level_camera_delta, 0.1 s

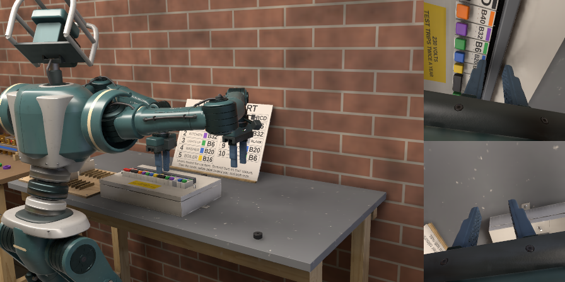R 72 428 1529, 0 100 0, -59 0 -81, 42. L -187 481 1653, -1 100 0, 58 1 81, 26. Base. Camera 569, -1 23 97, 100 3 0

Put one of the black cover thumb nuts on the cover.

R477506557500500500501 L488478510500500500500 B500500500
